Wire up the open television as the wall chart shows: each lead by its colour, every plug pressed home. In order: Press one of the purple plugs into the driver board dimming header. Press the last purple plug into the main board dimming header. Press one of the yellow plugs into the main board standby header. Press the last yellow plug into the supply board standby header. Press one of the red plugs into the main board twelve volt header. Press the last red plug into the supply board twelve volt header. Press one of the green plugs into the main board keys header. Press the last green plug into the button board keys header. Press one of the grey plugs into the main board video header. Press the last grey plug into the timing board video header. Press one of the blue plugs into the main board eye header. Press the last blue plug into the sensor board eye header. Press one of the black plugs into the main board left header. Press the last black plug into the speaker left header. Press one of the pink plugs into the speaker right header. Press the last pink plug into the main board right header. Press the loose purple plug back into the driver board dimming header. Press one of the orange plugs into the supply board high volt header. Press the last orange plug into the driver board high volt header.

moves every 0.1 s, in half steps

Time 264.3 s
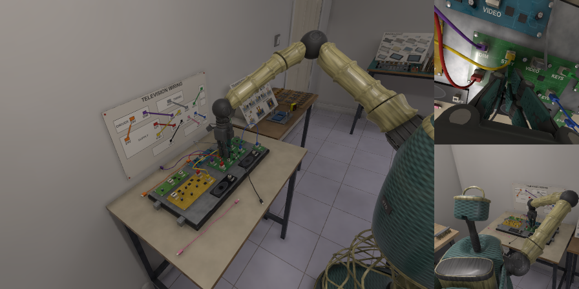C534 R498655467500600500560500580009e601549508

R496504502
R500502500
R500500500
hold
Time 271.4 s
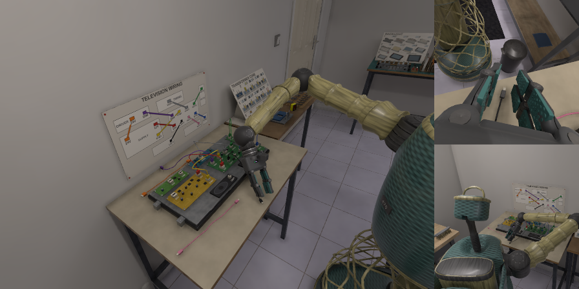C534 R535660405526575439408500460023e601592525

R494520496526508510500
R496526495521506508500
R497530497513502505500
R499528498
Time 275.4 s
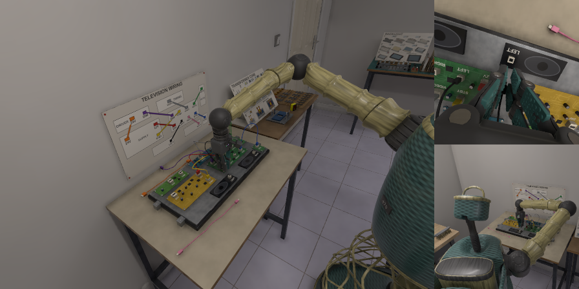C534 R497653439500600500440500420009e590573512

hold
R511510491
R523520483
R527524482
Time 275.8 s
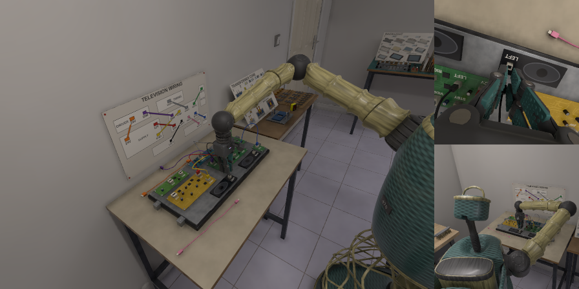C534 R500656437500600500440500420009e590573513

R525522482
R516518486
R509510492
R508500492
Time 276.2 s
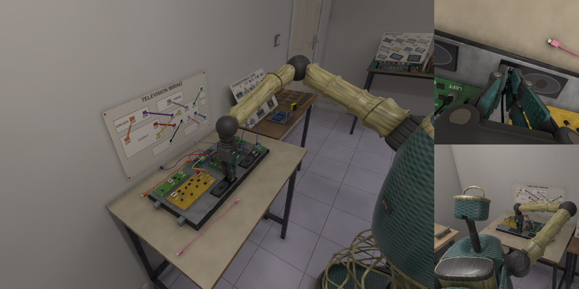C534 R503659435500600500440500420009e590574513

R509494492
R508492492
R507492495
R507494495
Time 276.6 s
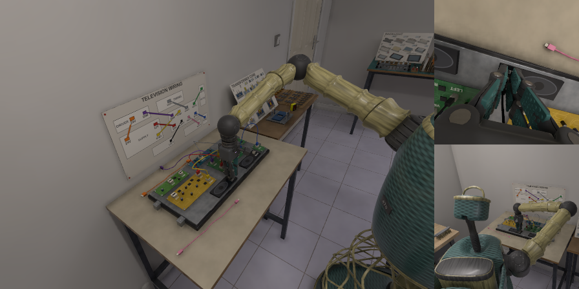C534 R505657433500600500440500420009e591573513

R507498495
R505500496
hold
hold
R502500499
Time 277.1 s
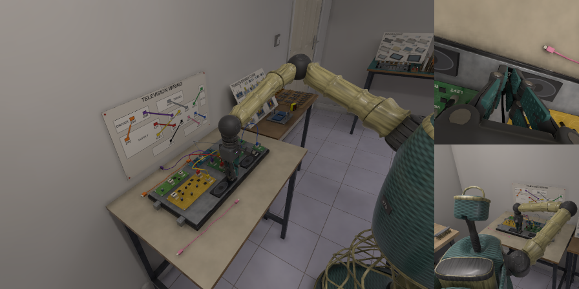C534 R505657433500600500440500420009e591573513

R503498497500500500490
R501488497
R501480497
R505484496
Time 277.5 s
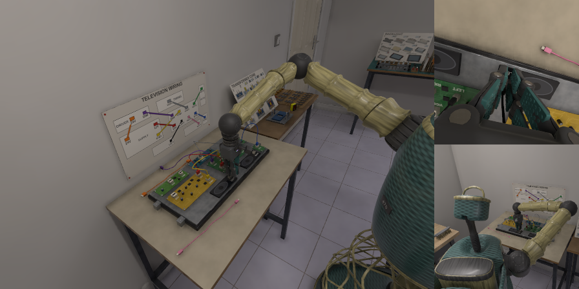C534 R506655432500600500440500420009e591572513

R508494494
R507500495
R505502496
R503502497
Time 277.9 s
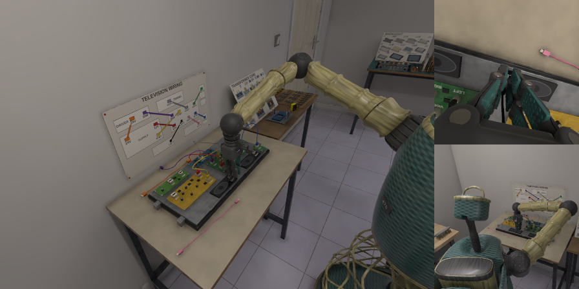C534 R507655431500600500440500420009e592572513

hold
hold
R499508498504500498500
R499516498505500498500
R499520498498500501500
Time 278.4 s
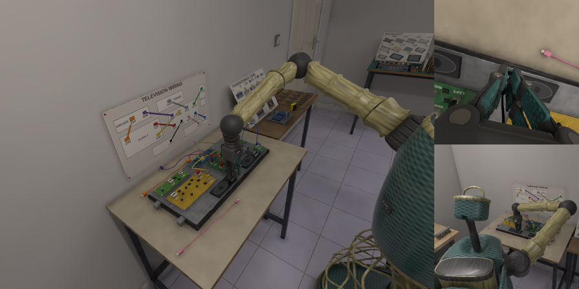C534 R507656431501600503440503420009e590571512

R501528502489500505500
R501530502492498501500
R498530501499498494500
R496526500501500493500
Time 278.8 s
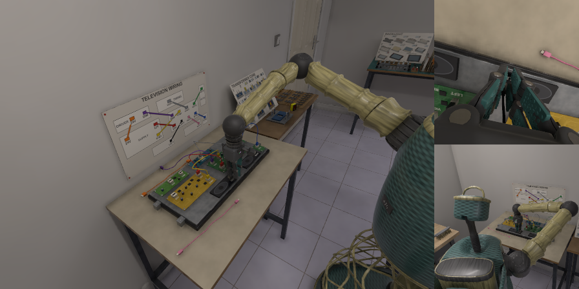C534 R508657431498600500440499420010e592572514

hold
hold
R496506502497500497500
R498494501495500493500
